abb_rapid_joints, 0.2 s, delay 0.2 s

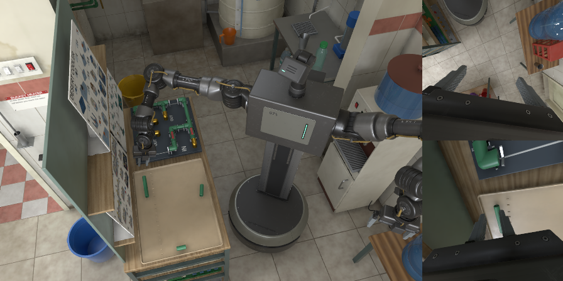R joints 78 93 -101 106 -58 -18 63, 353 -644 110, 21 -17 -96, -57 78 -27, 29. L joints -20 133 24 115 -68 34 138, 419 446 399, 0 0 -100, 0 100 0, 110. Torso joints 819. Camera 1039 70 1549, -53 -25 -81, -38 92 -3
T_ROB_R: MoveAbsJ [78.0,92.5,-100.7,105.6,-57.6,-17.7,63.0], vmax, fine, tool0;
T_ROB_R: g_MoveTo 28.6;
T_ROB_L: MoveAbsJ [-20.0,132.8,23.6,115.0,-68.4,34.2,138.3], vmax, fine, tool0;
T_ROB_L: g_MoveTo 110.0;
Set_torso [818.9];

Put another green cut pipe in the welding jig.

T_ROB_R: MoveAbsJ [76.5,78.8,-102.1,99.7,-60.1,-20.9,71.8], vmax, fine, tool0;
T_ROB_L: MoveAbsJ [-19.9,132.8,23.6,115.1,-68.4,34.2,138.3], vmax, fine, tool0;
